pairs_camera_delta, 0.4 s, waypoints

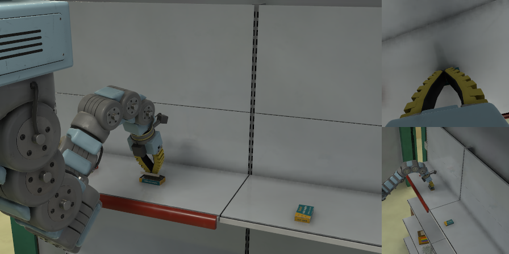R -109 125 1384, 16 77 62, 91 12 -39, 0. Base. Camera 564, 0 -95 -30

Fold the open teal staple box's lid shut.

position x=-2 y=+15 z=+1 rotation rx=-0.2 ry=+0.1 rz=-0.1 grip=+1 | base forward=+0 left=+0 turn_left=+0.0
